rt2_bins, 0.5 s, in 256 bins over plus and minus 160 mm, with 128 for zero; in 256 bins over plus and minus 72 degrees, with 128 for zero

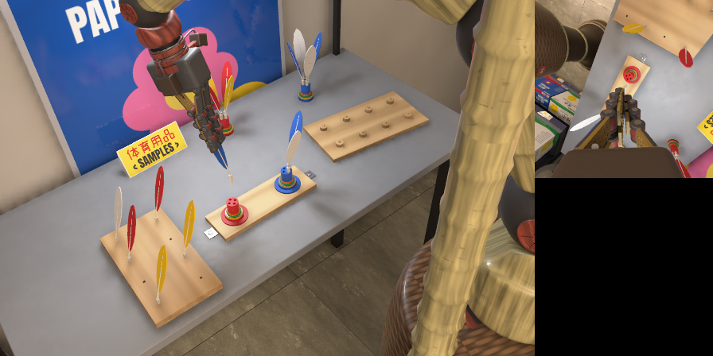R 528 312 202, -20 -21 -96, 65 70 -29, 0. Base. Camera -275 441 873, 69 -20 -70, -34 -94 -7

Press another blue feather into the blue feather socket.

0 129 72 128 128 128 197 255 128 128 128
